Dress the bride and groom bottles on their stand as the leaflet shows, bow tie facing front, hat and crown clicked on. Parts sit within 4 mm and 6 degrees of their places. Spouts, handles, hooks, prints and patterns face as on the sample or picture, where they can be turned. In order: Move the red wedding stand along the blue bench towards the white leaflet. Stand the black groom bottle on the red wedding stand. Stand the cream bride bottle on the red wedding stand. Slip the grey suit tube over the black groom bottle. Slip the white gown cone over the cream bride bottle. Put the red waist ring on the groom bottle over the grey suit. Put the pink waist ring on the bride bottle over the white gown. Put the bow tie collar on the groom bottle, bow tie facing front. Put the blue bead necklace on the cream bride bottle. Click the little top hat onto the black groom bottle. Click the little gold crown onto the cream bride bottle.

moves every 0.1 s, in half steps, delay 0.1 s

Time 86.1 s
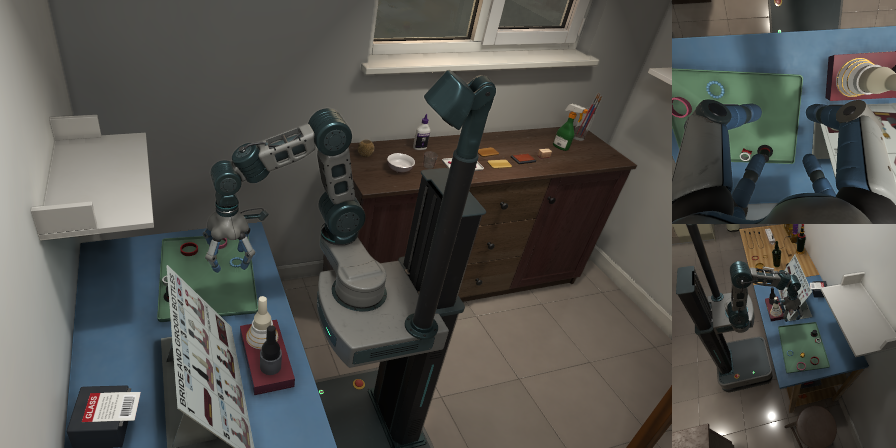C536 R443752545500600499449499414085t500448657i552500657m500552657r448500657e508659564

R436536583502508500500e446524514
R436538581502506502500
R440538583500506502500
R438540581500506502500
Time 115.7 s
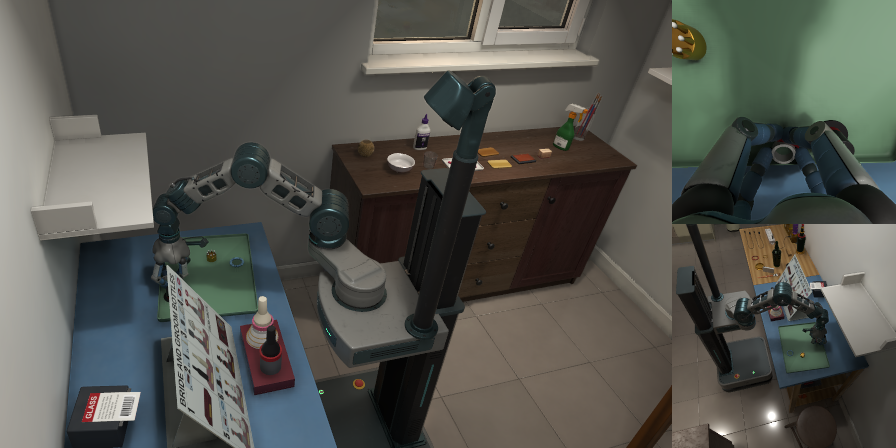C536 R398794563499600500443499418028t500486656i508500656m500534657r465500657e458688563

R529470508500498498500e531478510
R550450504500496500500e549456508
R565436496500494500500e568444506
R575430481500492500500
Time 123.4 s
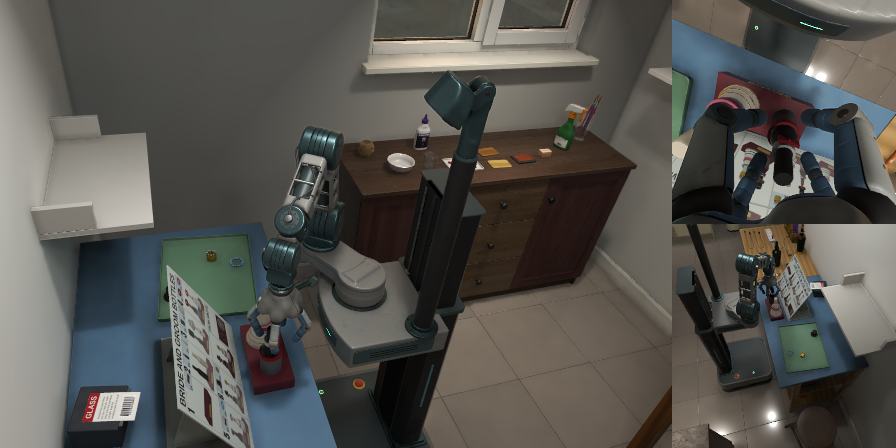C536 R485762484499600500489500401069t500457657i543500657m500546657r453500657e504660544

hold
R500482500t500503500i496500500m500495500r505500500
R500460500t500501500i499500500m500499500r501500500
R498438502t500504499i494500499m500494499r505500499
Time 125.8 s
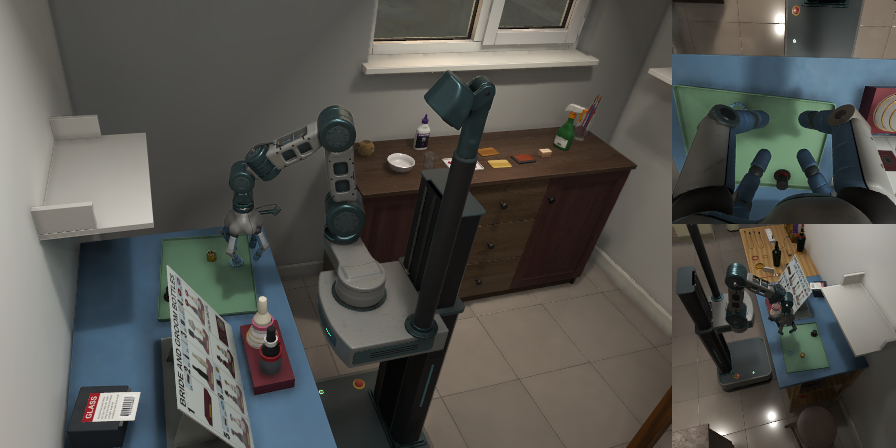C536 R452764566501600500455500411059t500461657i539500657m500539657r461500657e512659569

R462556582500512502500
R465562574502510500500
R472562563502508500500
R479554540
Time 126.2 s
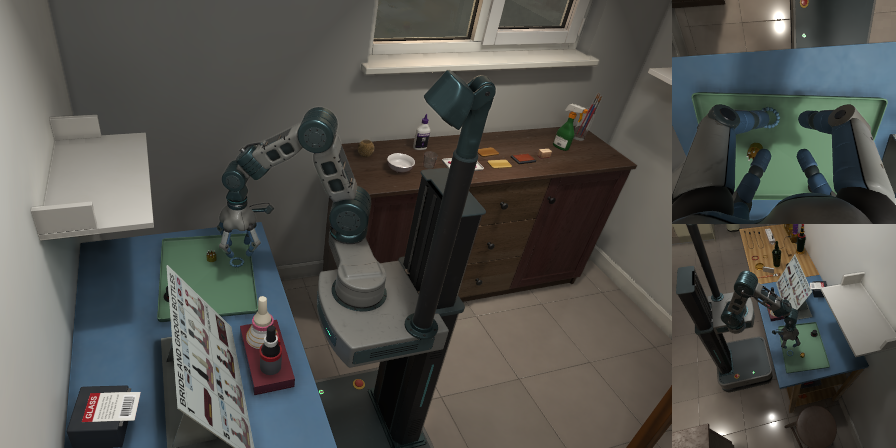C536 R445776584501600499448500415059t500461657i539500657m500539657r461500657e499665576

R488540519502502502500
R496522503502502502500
hold
hold
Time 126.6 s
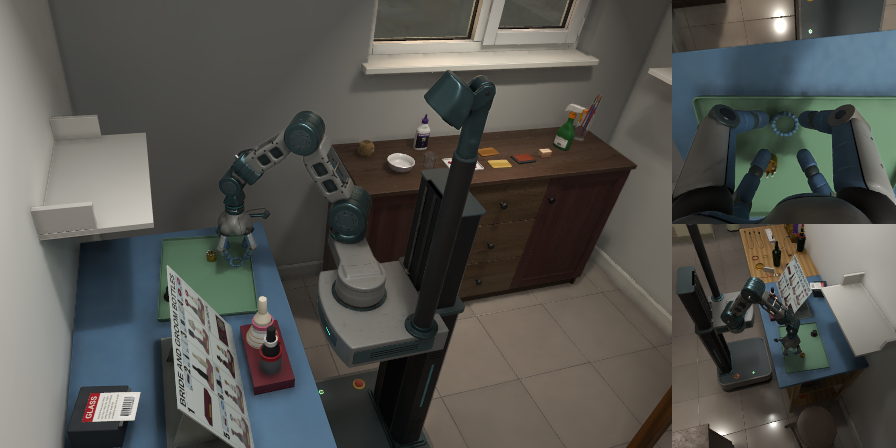C536 R442785590501600500446500416059t500461657i539500657m500539657r461500657e492669579

hold
R500504498500506500500t500502500i498500500m500498500r502500500
R500512498500512500500t500505498i493500498m500493498r507500498
R500528498500514500500t500501500i498500500m500498500r502500500
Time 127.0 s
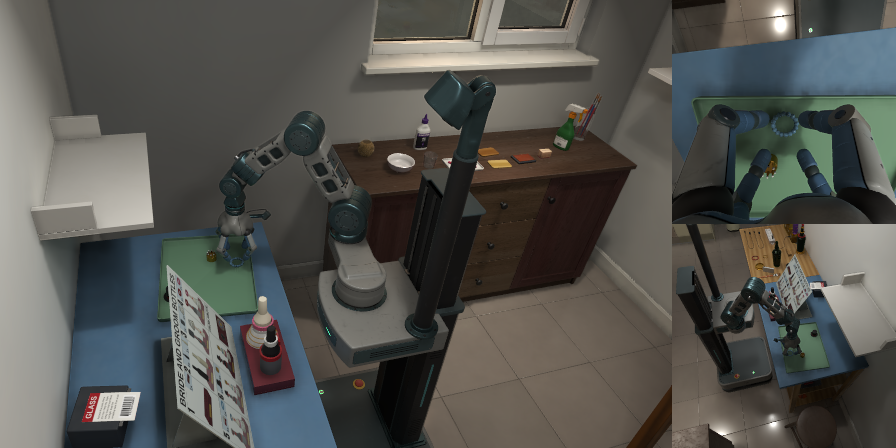C536 R442785589500600500444500417059t500461657i539500657m500539657r461500657e492669579

R500538498502512500500t500504499i494500499m500495499r505500499
R500536498502508500500t500500501i500500501m500500501r500500501
R500528498t500499501i502500501m500502501r498500501
R500516500i504500501
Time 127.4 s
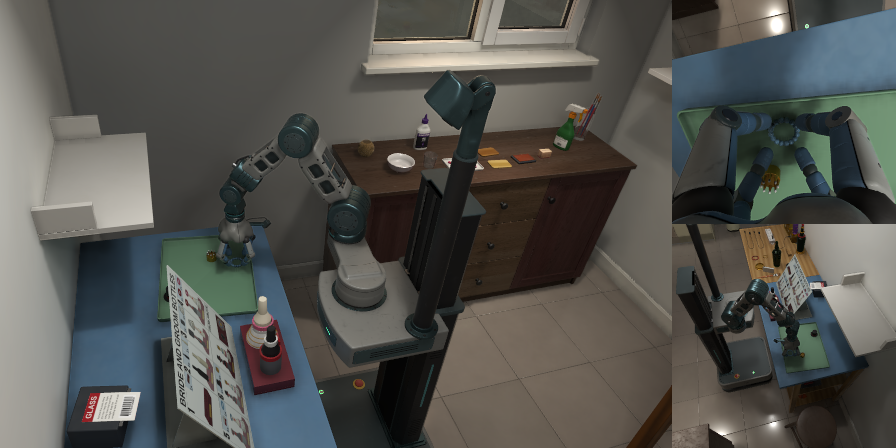C536 R442792589500600501438501422050t500465657i534500656m500534656r466500656e488672579

hold
hold
hold
Rt500505500i495500500m500496500r505500500
hold
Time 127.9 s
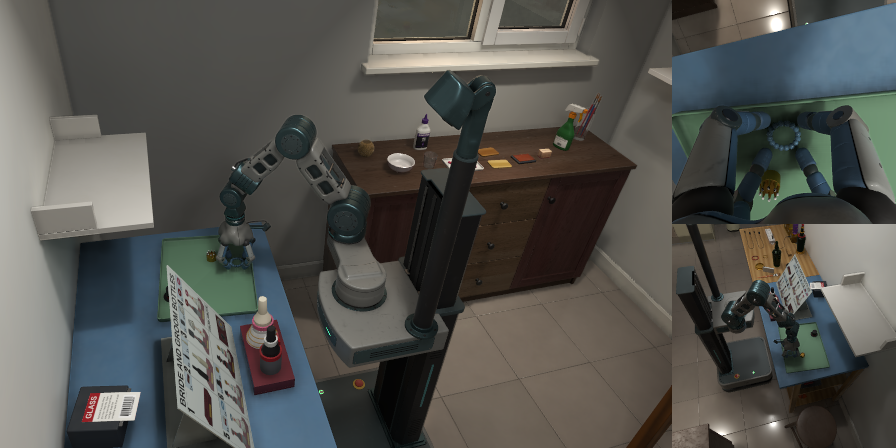C536 R442794589500600501437501422054t500463658i537500657m500536657r463500657e487673579

Rt500506500i495500500m500496500
Rt500505500i495500500m500496500r505500500
Rm500496500
Rt500501500i499500500m500499500r501500500
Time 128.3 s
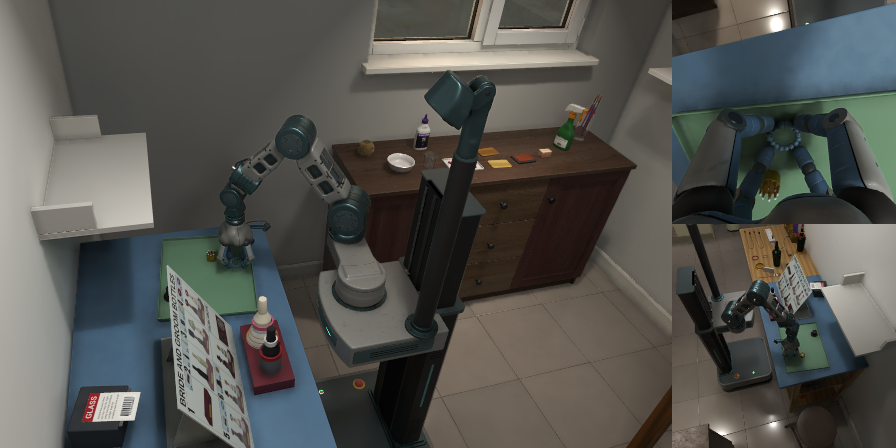C536 R442794589500600501437501422042t500470658i531500657m500532657r469500657e487672579

hold
Rt500502499i498500499m500498499r502500499
hold
Rm500498500
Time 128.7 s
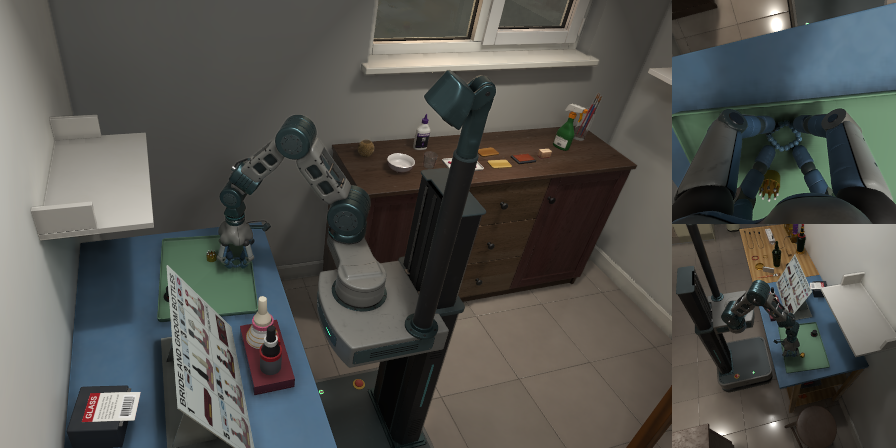C536 R442794589500600501437501422040t500471657i530500657m500530657r470500657e487672579

hold
R500496500i499500500r501500500
R500490500
R500490500
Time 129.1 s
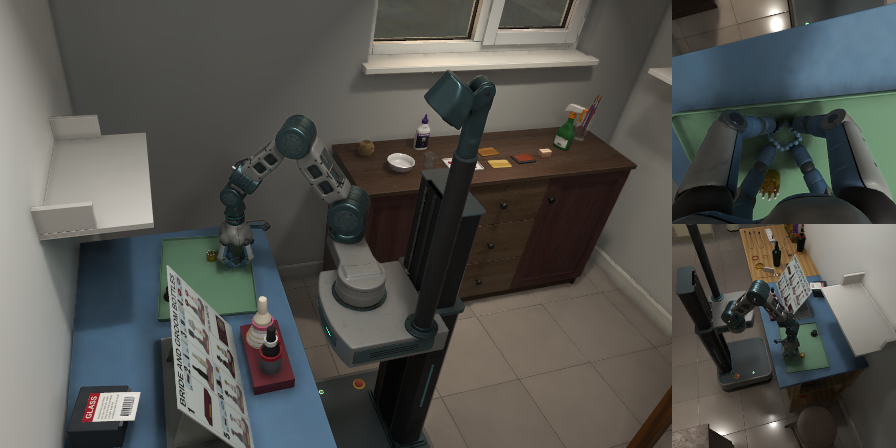C536 R442793589500600501437501422038t500472657i529500657m500530657r471500657e487672579

hold
hold
hold
R500482500
R500462496
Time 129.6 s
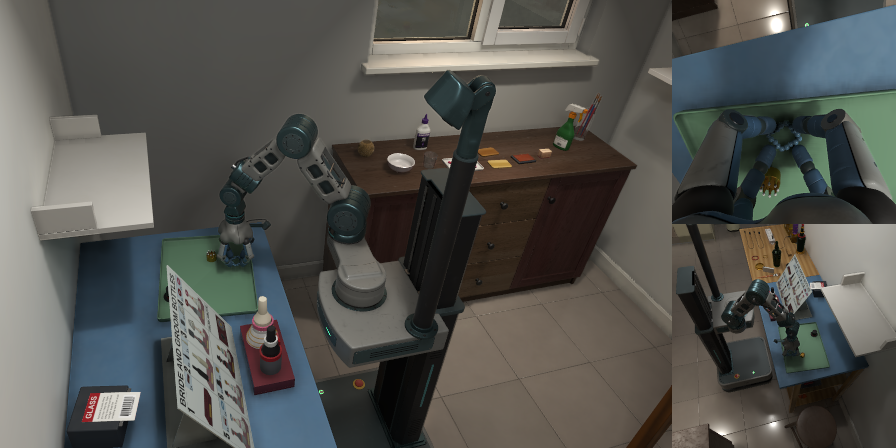C536 R442792589500600501437501422038t500472657i529500657m500530657r471500657e487672579

R506440485500498500500
R512428467498496500500
R521426446498494500500
R526432431500494500500
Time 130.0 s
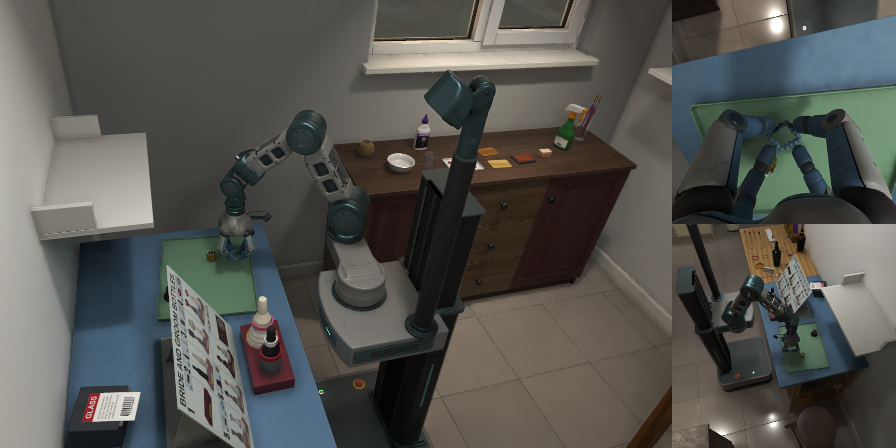C536 R443781586500600500439500421038t500472657i529500657m500529657r471500657e495666576

R530440419500494498500
R530446415500494498500
R533452413498492498500
R533454411498492498500
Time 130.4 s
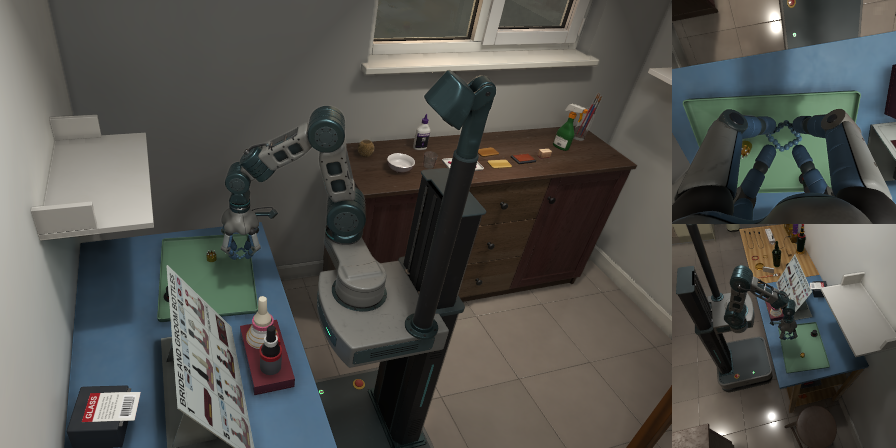C536 R449767570500600501442500418038t500472657i529500657m500529657r471500657e508660570

R533456409498492500500
R533460407500492500500
R533462407500490498500
R533464407498490498500
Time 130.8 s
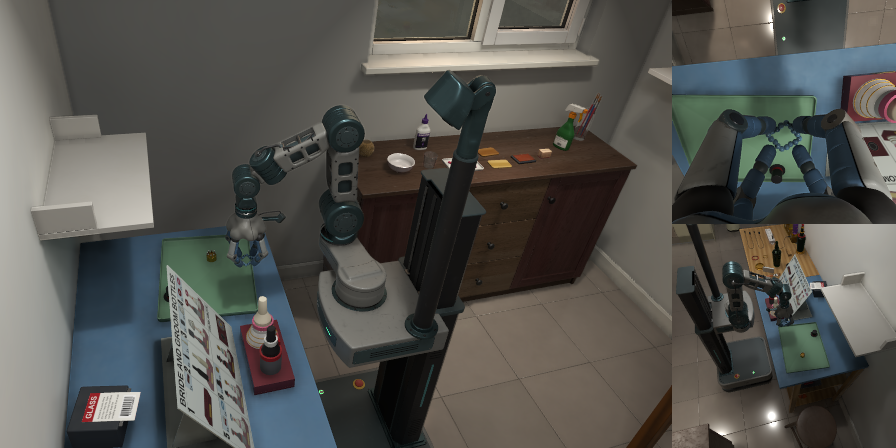C536 R457758551499600501447500415038t500472657i529500657m500529657r471500657e518658567

R534466405498492498500
R536468406498492498500
R534470403498492500500
R534474403498494500500
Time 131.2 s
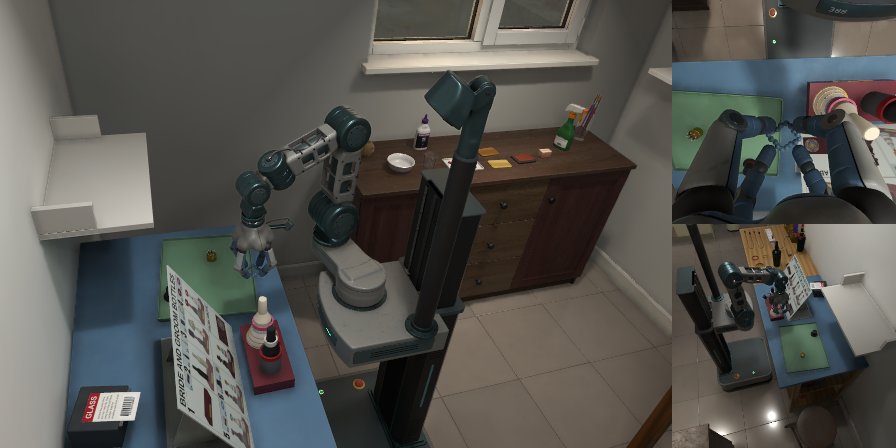C536 R464751531500600500452500412038t500472657i529500657m500529657r471500657e519658568

R533478407498494498500e474498481
R530486417500494498500
R524498438
R513506459498498500500
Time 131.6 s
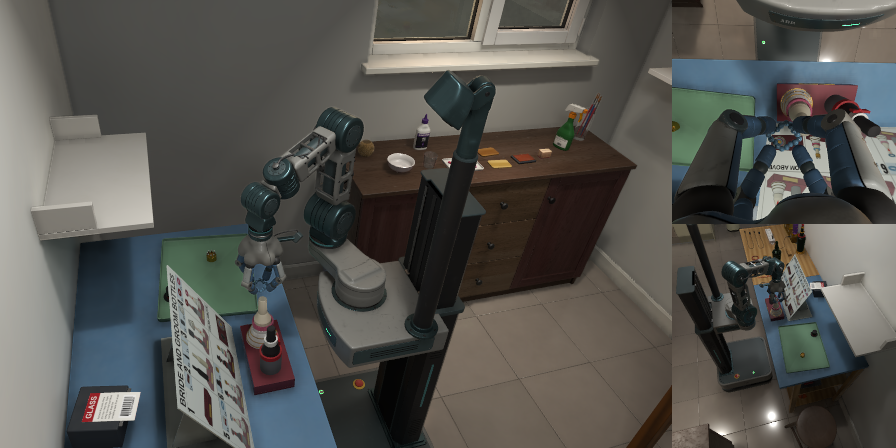C536 R471746512500600501456500410038t500472657i529500657m500529657r471500657e514658565

R506508481
R503502494
hold
hold
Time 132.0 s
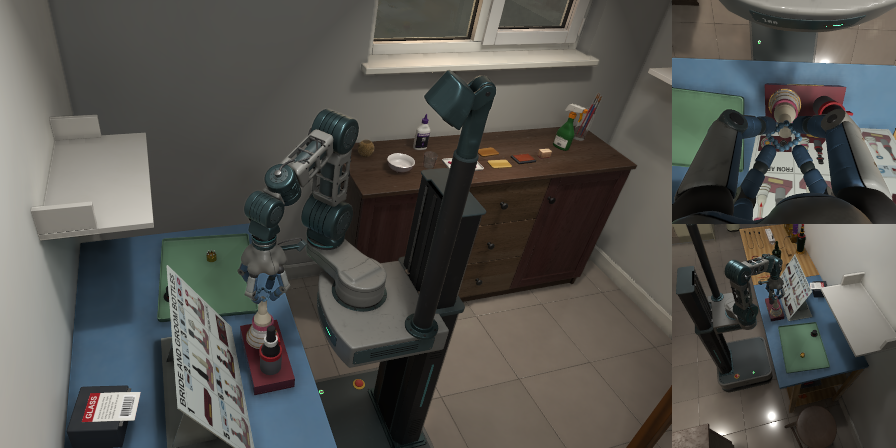C536 R473747506500600500457500410038t500472657i529500657m500529657r471500657e512658562

R498506502
R498512500
R498514500
R500516500
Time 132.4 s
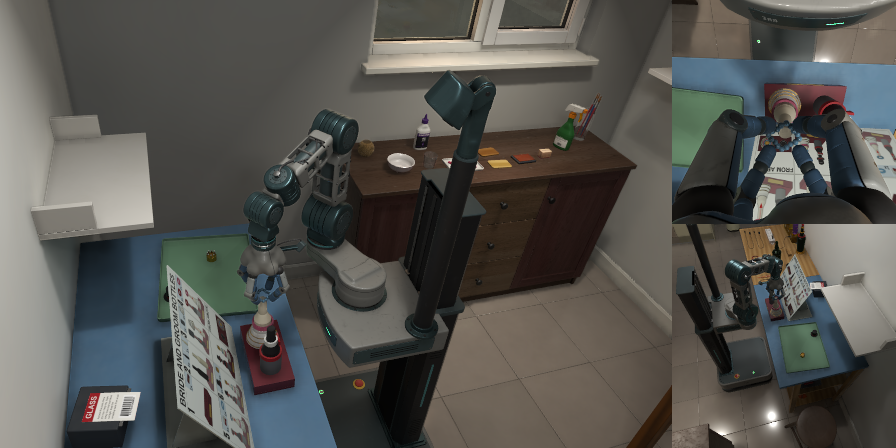C536 R473748506500600500457500410038t500472657i529500657m500529657r471500657e511658562

R500522500
R500530500
R500536500
R500540500
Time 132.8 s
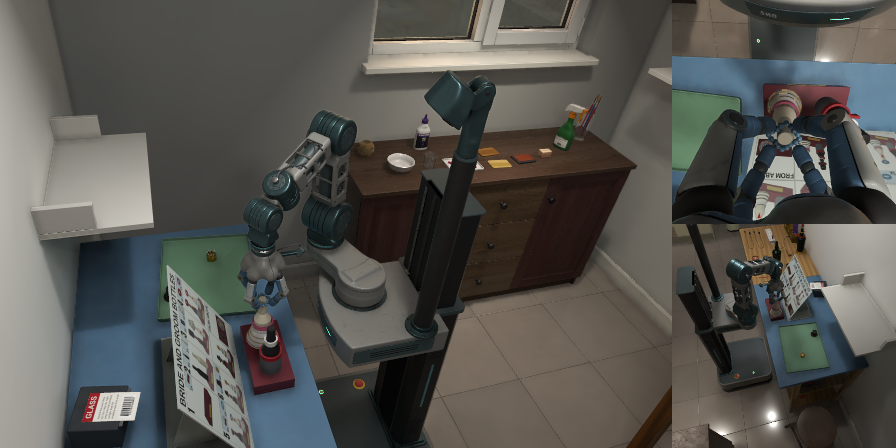C536 R473753506500600500457500410038t500472657i529500657m500530657r471500657e510658560

R500536500
R500530500
R500524502
R500518502
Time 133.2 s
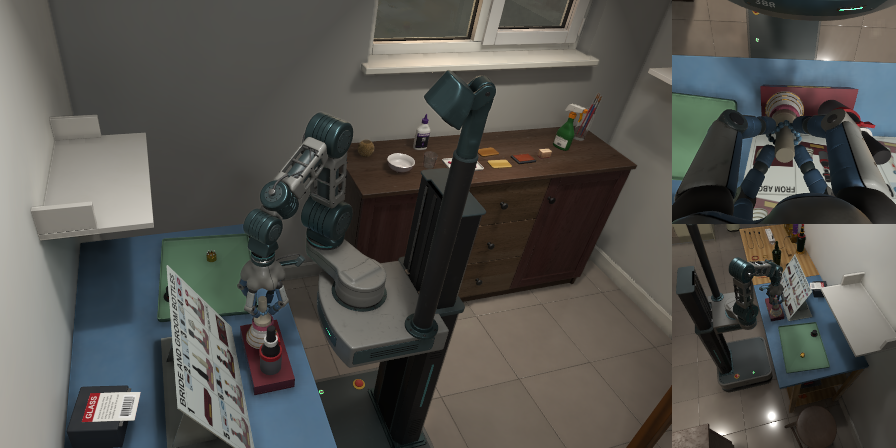C536 R473760506500600500457500410038t500472657i529500657m500530657r471500657e508658557

R500510500
hold
hold
R500500500
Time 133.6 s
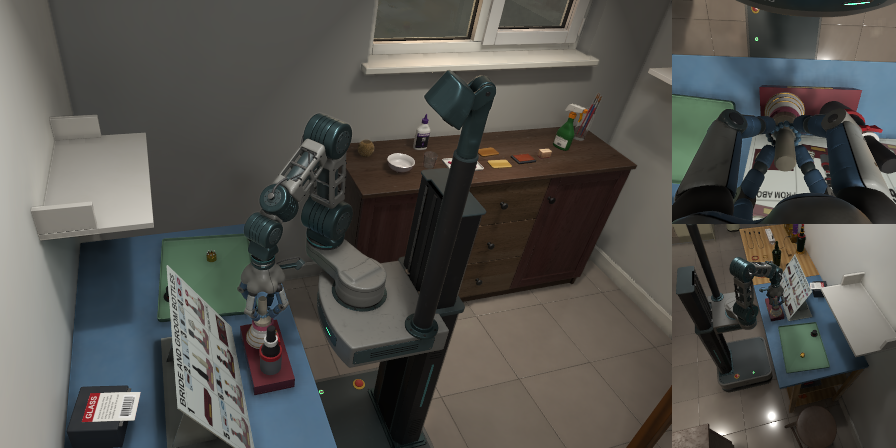C536 R473763506500600500457500410040t500471657i530500657m500531658r470500657e507658556

hold
hold
hold
R500500500
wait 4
Rt500501500i499500500m500499500r501500500
Rt500499500i501500500m500501500r499500500
Rt500498500i503500500m500502500r497500500
Rt500495500i505500500m500505500r495500500
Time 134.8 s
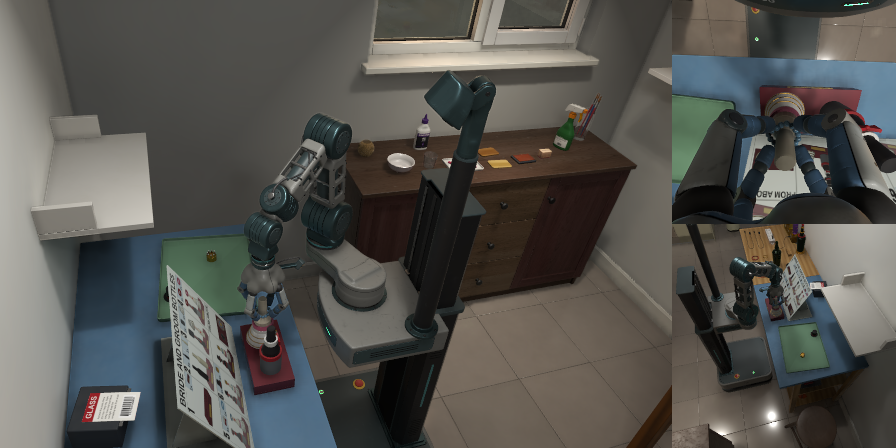C536 R473762506500600500457500410041t500471657i531500658m500531658r470500657e507658556

Rt500493500i506500500m500506500r494500500
Ri504500500m500504500
hold
hold
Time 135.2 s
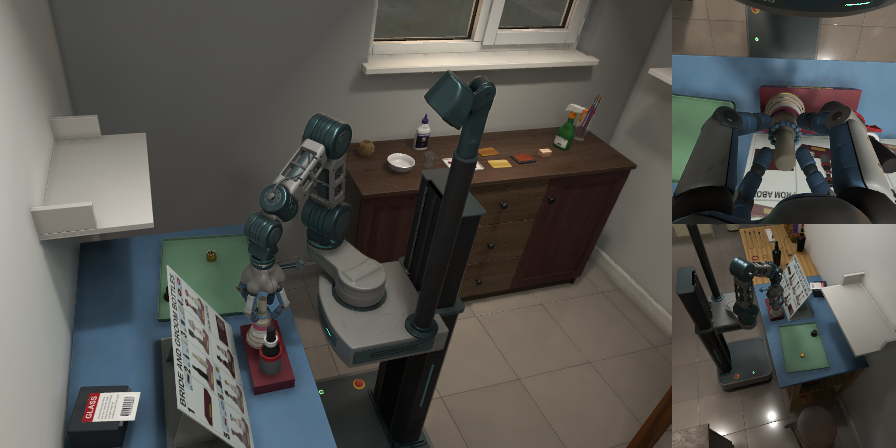C536 R473763506500600500457500410054t500464657i536500658m500537658r464500657e507658556

hold
R500482500t500501500i498500500m500497499r502500500
R500460500
R496438503t500500501i499500500m500499500r501500500
R485426510t500501500i498500500m500498500r501500500
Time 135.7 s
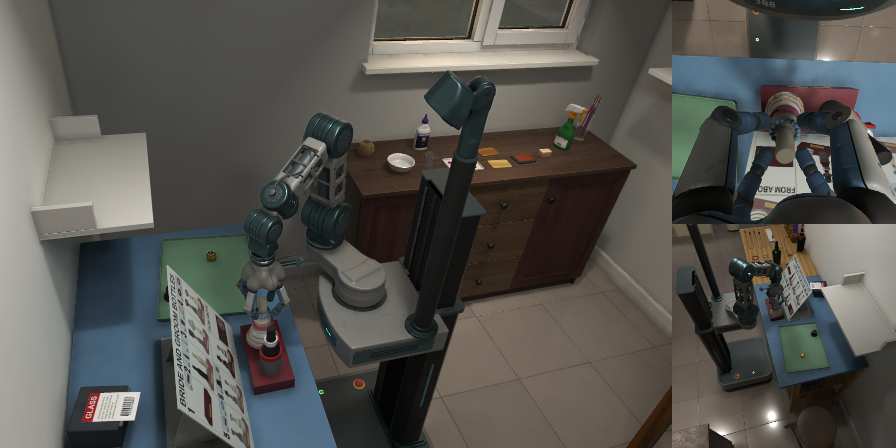C536 R473759506500600500457500410052t500464657i536500658m500535657r464500657e509658558

R458434527500502504500i499500500m500499500
R432450546501504506500t500502500
R412472558501504506500t500501500
R406490561499504506500
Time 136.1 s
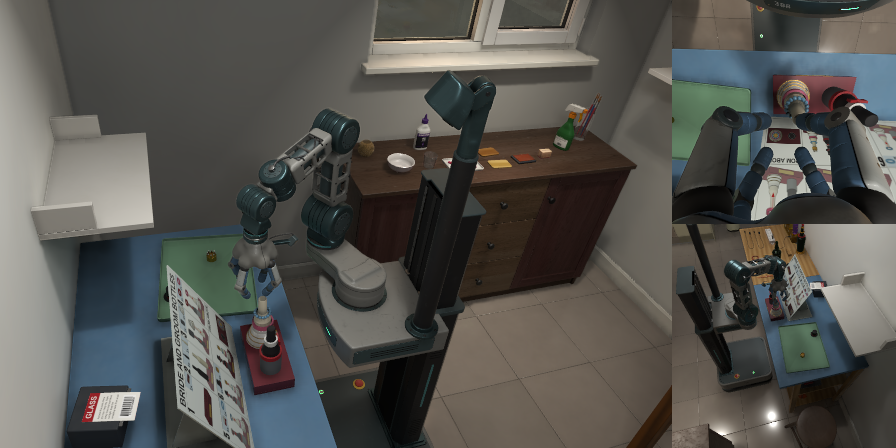C536 R464745512497600499456498410050t500465658i534500658m500534657r465500657e512658563

R404504561499506508500
R404512561499506510500
R406522559499506510500
R406530557499506512500
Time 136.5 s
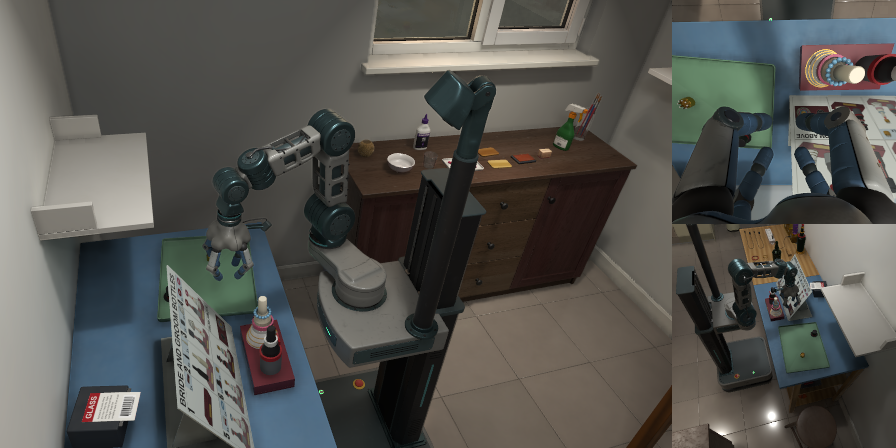C536 R444745525493600498453495412050t500465658i534500658m500534657r465500657e508658561

R407538555499506512500
R409546553499506512500
R411558550499506510500
R416566544499506510500
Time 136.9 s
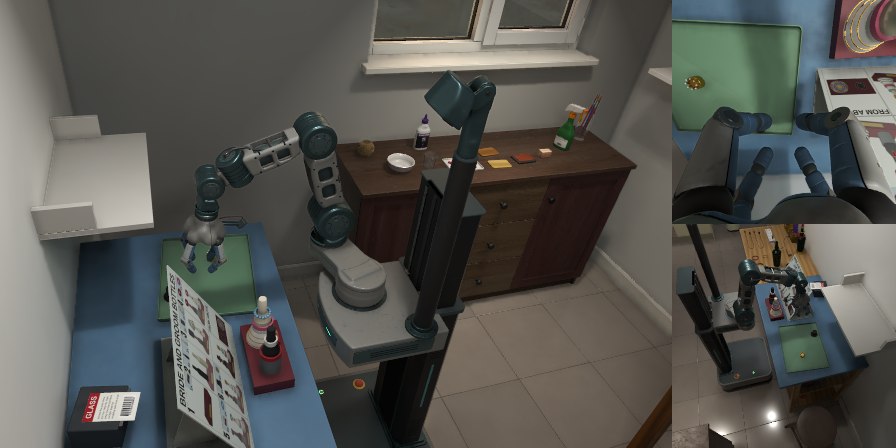C536 R425752536486599497450491414050t500465658i534500658m500534657r465500657e497660559

R423574537499506510500e431536502
R430582532499506510500
R441590523499504510500
R452590514499502510500
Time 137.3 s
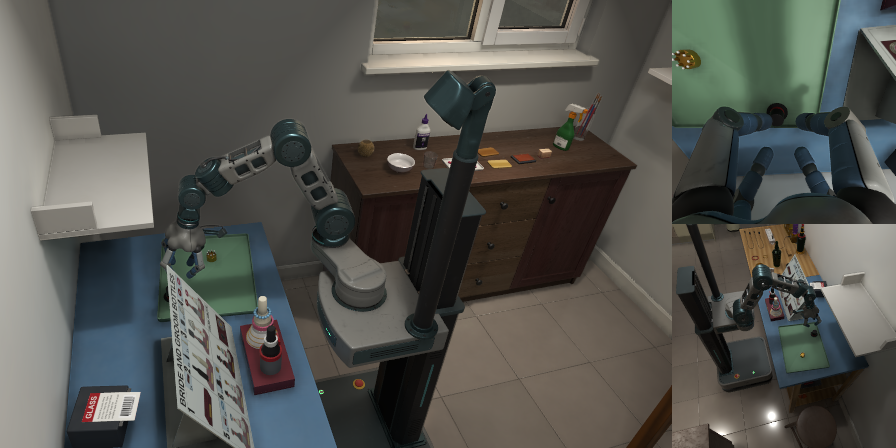C536 R408767545481598497446487417050t500465658i534500658m500534657r465500657e482667559

R469574504499502506500
R484552502500502504500
R492528499
hold
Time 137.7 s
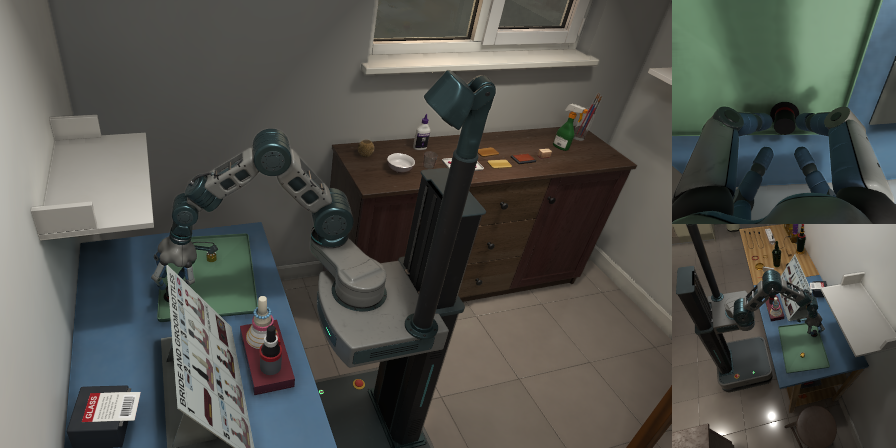C536 R401782547477597497446484418050t500465658i534500658m500534657r465500657e472674558

hold
hold
R498508498500500496500t500504500i496500500m500496500r504500500
R498518498501500490500t500501500i498500500m500498500r502500500
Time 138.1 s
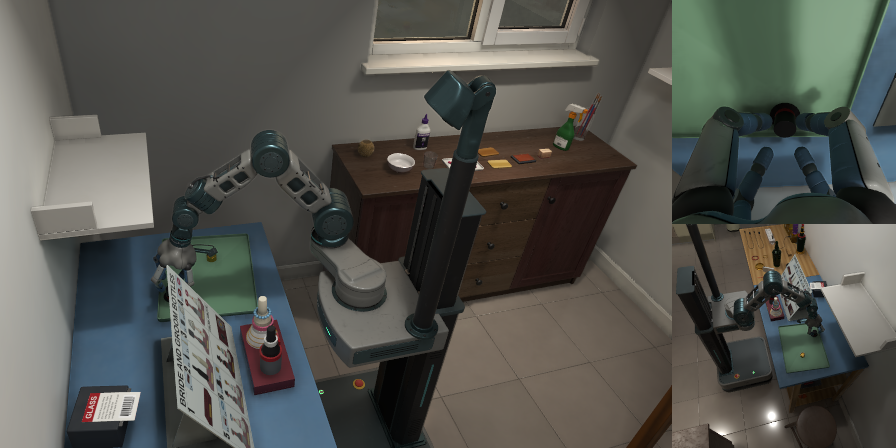C536 R401783547476597497446484418050t500465658i534500658m500534657r465500657e471675558

R496524498502500486500t500503500i497500500m500497500r503500500
R496526500502500484500
R498524500502500484500t500501500i499500500m500499500r501500500
R500520500502500484500t500501500i498500500m500498500r502500500
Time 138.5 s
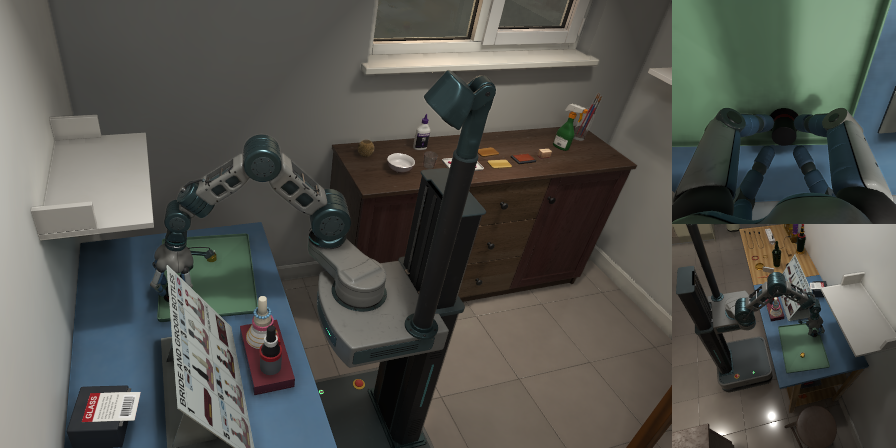C536 R400788547485599498444490417043t500469658i531500658m500531657r468500657e465678557

R498516500504500486500i499500500m500499500r501500500
R498514500503500488500
R498512498501500490500
R498508500501500492500
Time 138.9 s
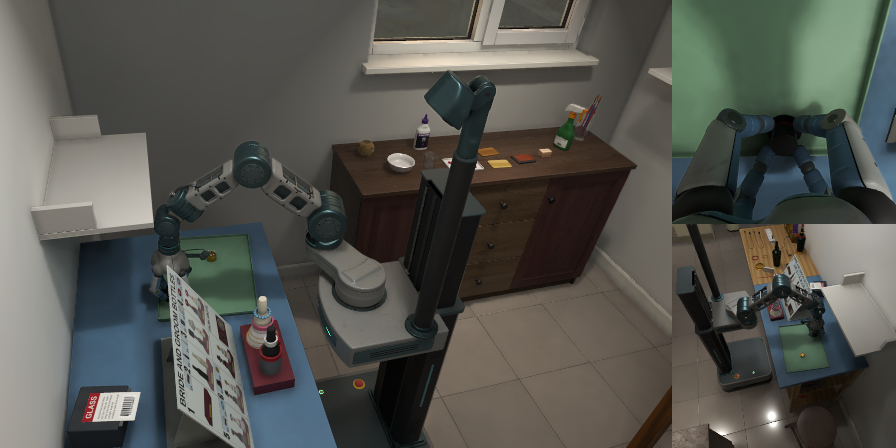C536 R400792547496600500444497417041t500470658i530500657m500530657r470500657e459682555

R500504500501500494500
hold
hold
Rt500505500i495500500m500495500r505500500
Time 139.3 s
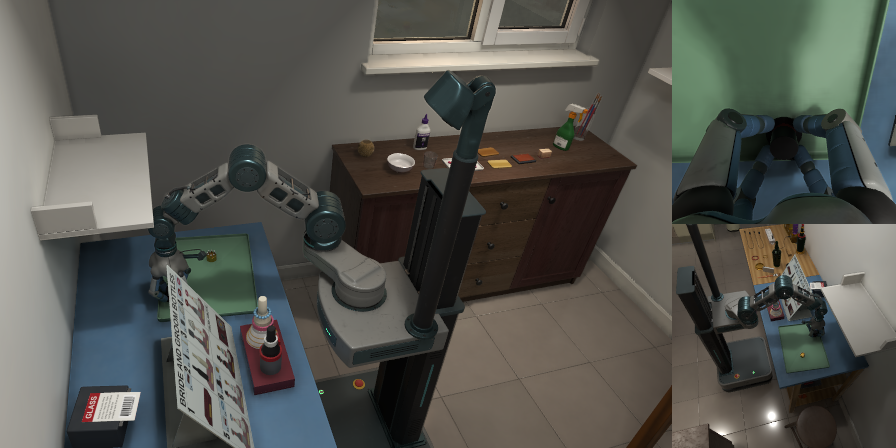C536 R400793547500600500444500417041t500470658i530500657m500530657r470500657e457684554

hold
Rt500505500i495500500m500495500r505500500
Rt500505500i495500500m500495500r505500500
Rt500505500i495500500m500498500r505500500
Rt500505498i493500497m500493497r507500497
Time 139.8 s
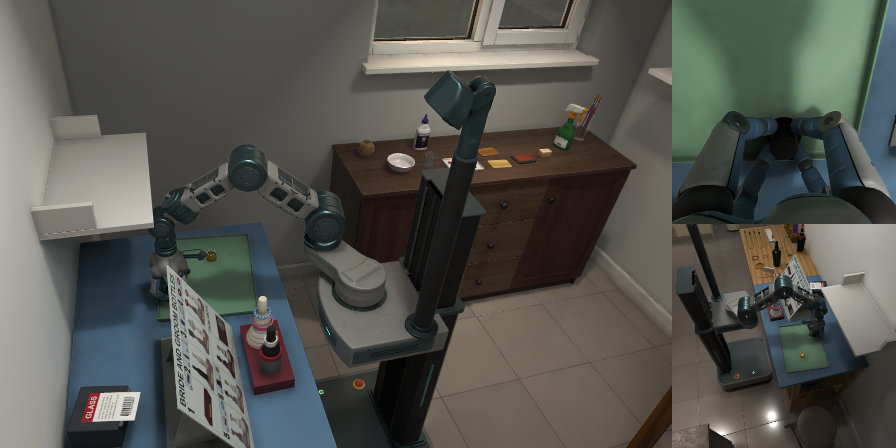C536 R400793547500600500444500417031t500475658i525500658m500525658r475500658e457684554

Rt500514493i478500489m500478489r521500489
Rt500522487i466500479m500466479r533500479
Rt500524486i464500476m500463476r536500477
Rr535500477
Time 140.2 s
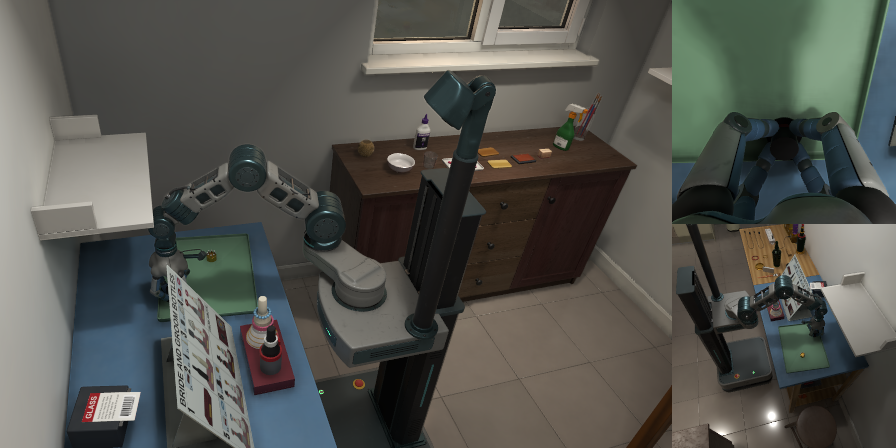C536 R400793547500600500444500417027t500477657i523500657m500524657r477500657e457684554

hold
hold
R514492504
R534480506
R554460506500498502500
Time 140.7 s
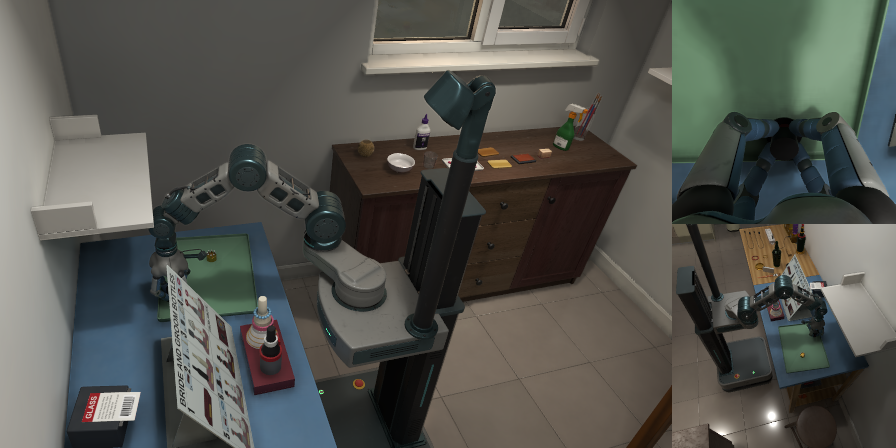C536 R401793547500600500444500417027t500478657i523500657m500523657r477500657e458683554

R570444504500494500500
R577434497500492500500
R580430489500492498500
R581428482500492498500
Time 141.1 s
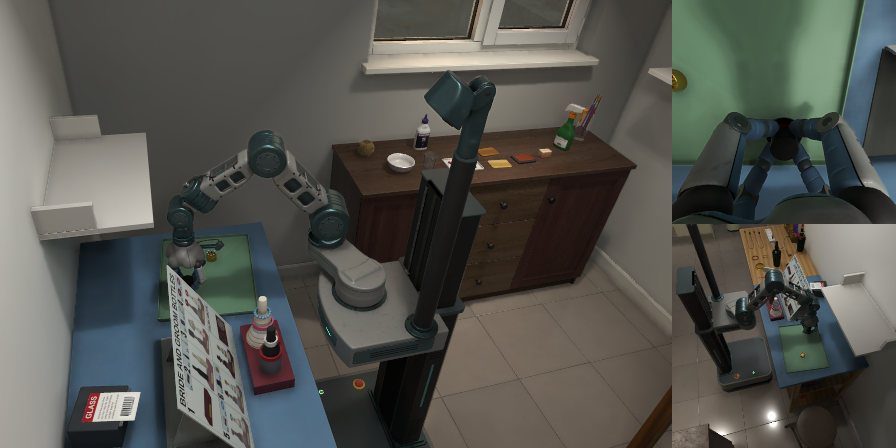C536 R414782548499600500447499415027t500478657i523500657m500523657r477500657e472673557

R580428475500490498500
R578430471500490498500
R577432463500490498500
R574434453500490498500
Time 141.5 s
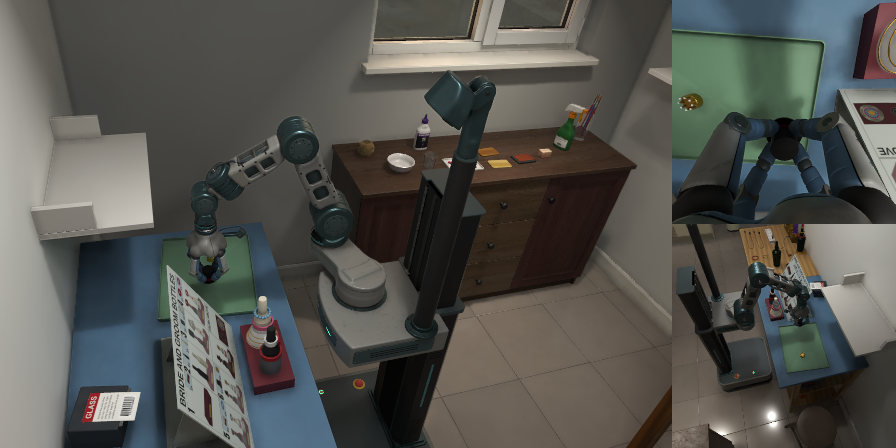C536 R431767543499600500452500412027t500478657i523500657m500523657r477500657e491662558

R573438446500490496500
R570442438498490496500
R567448431498492498500
R567454428500492498500
